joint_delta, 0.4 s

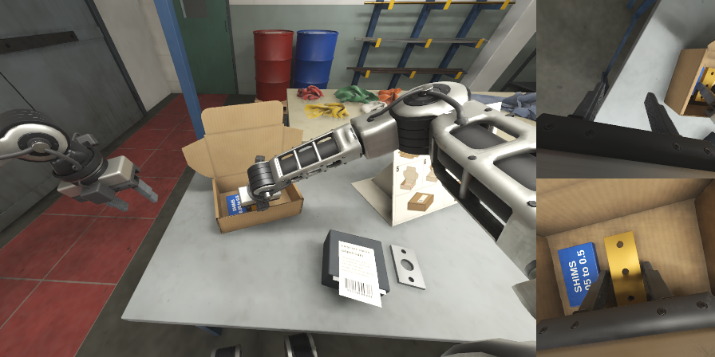R joints 92 15 -121 96 -121 56 -91, 487 -27 20, 42 6 -91, 15 -99 0, 51. L joints 110 65 -117 114 -88 66 -125, 433 260 141, 19 -14 -97, 12 -98 17, 61. Torso joints 400. Base. Head -8 44. Camera 121 -12 477, 71 -10 -69, -14 -99 0

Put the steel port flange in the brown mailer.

R539514519528540522482500 L500500500501500500500500 B500500500 E500500
